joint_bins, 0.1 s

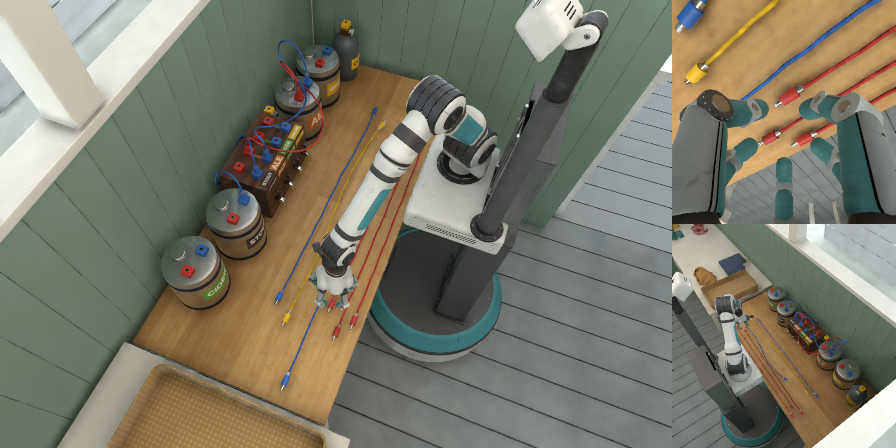R joints -64 31 112 0 33 -115, 283 466 108, 4 8 -100, -100 1 -4, 58, tips 0 -37 147, 35 -11 147, 21 29 147, -22 30 146, -34 -11 147. Torso joints 667. Base. Camera 65 958 1395, 20 -47 -86, -92 -38 0

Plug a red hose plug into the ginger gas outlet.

128 128 128 128 128 128 92 128 128 128 128 128 128 128 128 128 128 128 128 128 128 128 128 128 128 128
